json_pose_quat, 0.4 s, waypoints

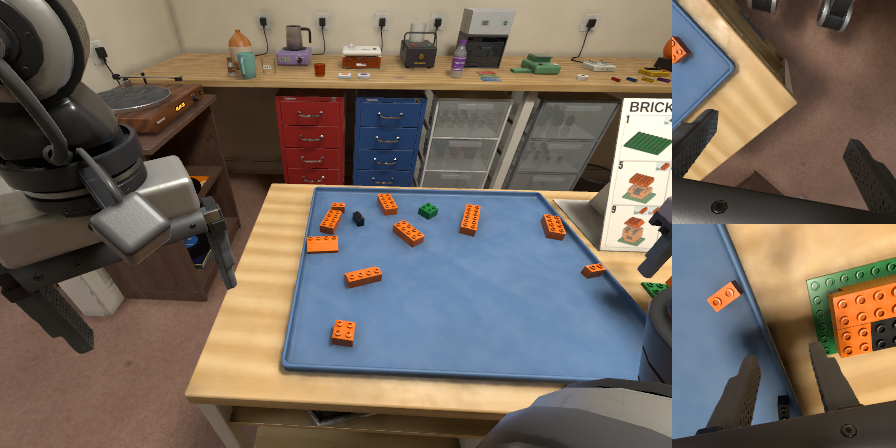R 102 -666 865, -1 0 -100, -67 -74 1, 43. L 342 -9 997, 0 0 -100, 0 100 0, 110. Base. Camera 112 -47 1224, 65 -43 -62, -55 -84 0
{"right": {"position": [0.102, -0.666, 0.865], "rotation": [0.000, 0.933, -0.360, -0.006], "gripper": 0.043}, "left": {"position": [0.342, -0.009, 0.997], "rotation": [0.000, 0.000, 1.000, 0.000], "gripper": 0.110}, "base": [0.000, 0.000, 0.000]}

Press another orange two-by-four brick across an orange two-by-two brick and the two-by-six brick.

{"right": {"position": [0.228, -0.577, 0.862], "rotation": [-0.002, 0.925, -0.379, -0.004]}}
